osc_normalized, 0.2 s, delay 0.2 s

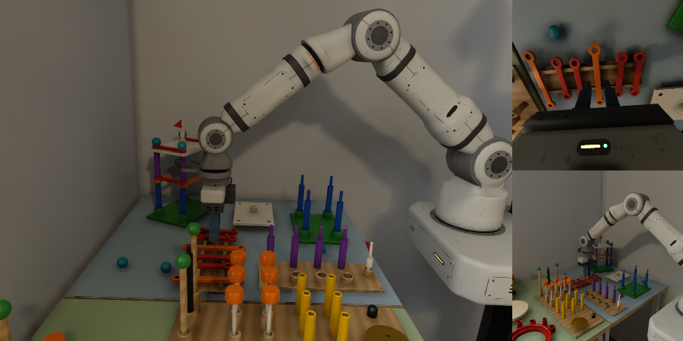R 672 94 50, 0 0 -100, 2 -100 0, 23. Camera 585 856 433, 0 -96 -29, -100 -1 4

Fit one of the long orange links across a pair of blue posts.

[0.002, 0.000, -0.052, 0.000, 0.000, 0.000, 0.59]
